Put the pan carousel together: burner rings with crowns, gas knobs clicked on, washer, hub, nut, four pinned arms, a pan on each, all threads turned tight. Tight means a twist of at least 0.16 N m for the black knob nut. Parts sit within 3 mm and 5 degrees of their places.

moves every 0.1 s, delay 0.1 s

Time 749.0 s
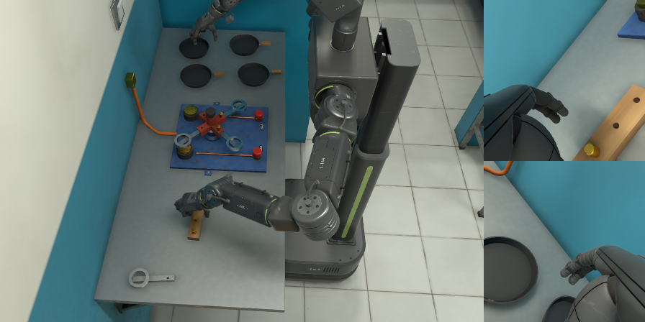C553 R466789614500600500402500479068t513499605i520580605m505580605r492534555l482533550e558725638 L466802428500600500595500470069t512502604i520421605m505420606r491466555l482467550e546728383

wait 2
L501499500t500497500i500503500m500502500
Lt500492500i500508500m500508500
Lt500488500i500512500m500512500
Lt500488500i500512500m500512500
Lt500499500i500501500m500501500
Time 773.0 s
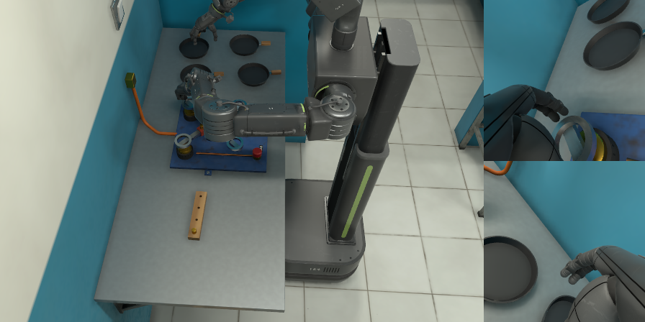C553 R466789614500600500402500479068t513499605i520580605m505580605r492534555l482533550e558726638 L456799540501600498567498426071t513502604i520419605m505417605r491465550l482466546e489728455

Re498498499 L502484494r500500502l500500501e500487496
L503479484l500500501
L504482468r500500502
L505488453l500500501
L506492441r500500501e511489447
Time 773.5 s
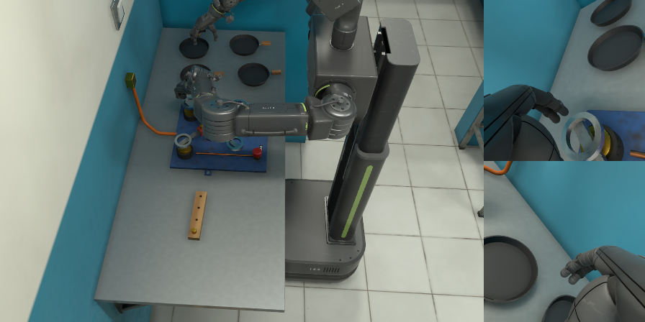C553 R466789614500600500402500479068t513499605i520580605m505580605r492534555l482533550e558725638 L456793535501600498567498426069t513502604i520420605m505420605r492466554l481466548e489723449

L506495436r500501501e515490445
L507498434e519493445
L507500433e524496443
L507502433l501501501e527497447
L506503433500500500500e530498450
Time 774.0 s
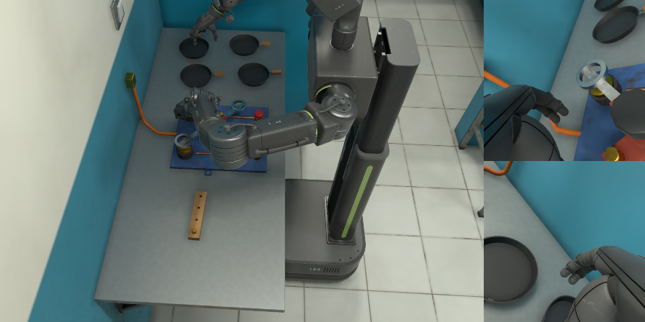C553 R466789614500600500402500479068t513499605i520580605m505580605r492534555l482533550e558725638 L458791508500600499567499426069t513501604i520420605m505420605r492466556l481466549e497720425

L506503433
L507503433
L507506433
L507507434
L506508434e542511465
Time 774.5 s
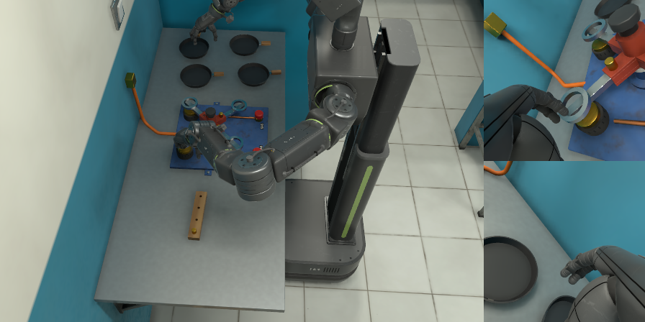C553 R466789614500600500402500479068t513499605i520580605m505580605r492534555l482533550e558725638 L461793478500600499567499426069t513501604i520420605m505420605r492466556l482467550e512720402

L506509434
L506510435500500500500
L506509435
L506509435
L507509435
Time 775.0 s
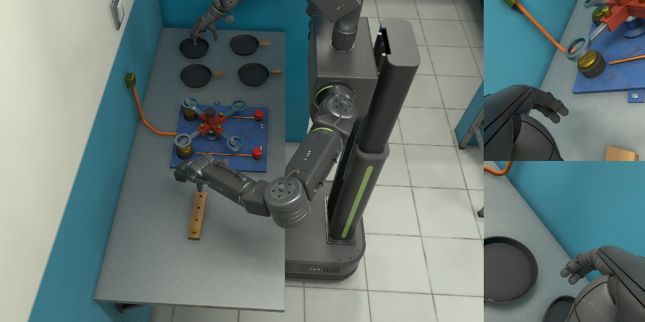C553 R466789614500600500402500479068t513499605i520580605m505580605r492534555l482533550e558726638 L463797449500600499567500426069t513501604i520420605m505420605r492466556l482467550e532725388

L507510435
L506508441
L505507450
L503505466
L502502482
